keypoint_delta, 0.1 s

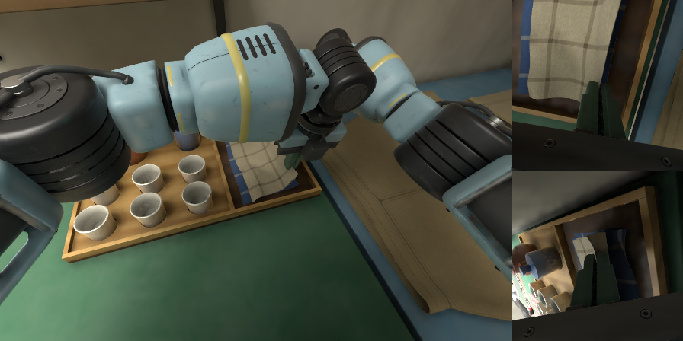R 19 356 507, -72 69 0, 68 71 20, 2. L 72 351 325, -16 97 19, 96 10 27, 2. Base. Head -5 49. Camera 1193, 0 76 65, 100 0 0

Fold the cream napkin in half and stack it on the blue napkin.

R502511501496497499502504501 L502511502505501499497500497 B500500500 E500500
